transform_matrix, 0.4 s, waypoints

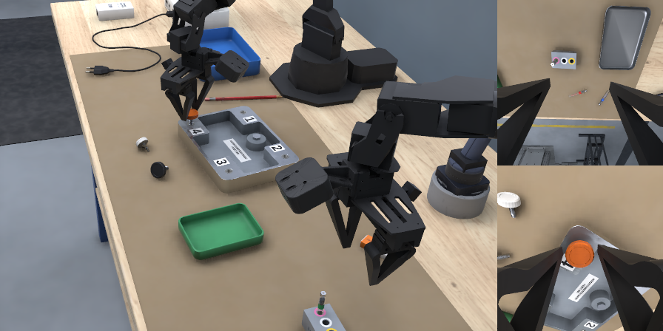R 402 -327 911, -1 1 -100, -73 -69 0, 39. L 354 245 1032, 4 3 -100, -1 100 3, 66. Camera 686 709 1552, -30 -76 -58, -94 33 5
right matrix: 0.685 -0.728 -0.009 0.402 -0.728 -0.686 0.006 -0.327 -0.010 0.003 -1.000 0.911; gripper: 0.039
left matrix: -0.999 -0.006 0.042 0.354 -0.005 0.999 0.032 0.245 -0.042 0.031 -0.999 1.032; gripper: 0.066

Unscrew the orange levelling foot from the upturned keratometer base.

right matrix: -0.147 -0.989 -0.010 0.401 -0.989 0.146 0.006 -0.327 -0.005 0.011 -1.000 0.911; gripper: 0.038
left matrix: -0.999 -0.007 0.041 0.354 -0.005 0.999 0.033 0.245 -0.041 0.032 -0.999 1.032
